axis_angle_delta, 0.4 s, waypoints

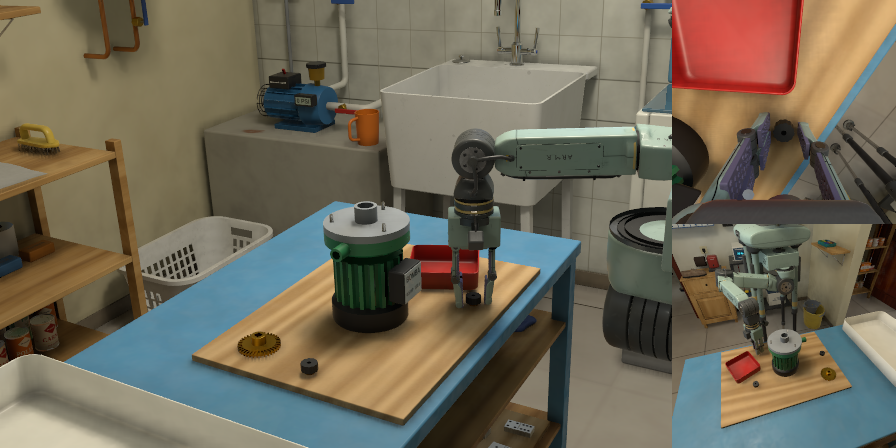R 544 -299 34, 0 0 -100, -95 -32 0, 35. Base. Camera 170 943 676, 42 -83 -37, -90 -43 -6

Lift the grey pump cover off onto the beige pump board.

position: 0.0 0.0 1.5; rotation: -0.01 -0.17 0.99 0.4
base: 0.0 0.0 0.0
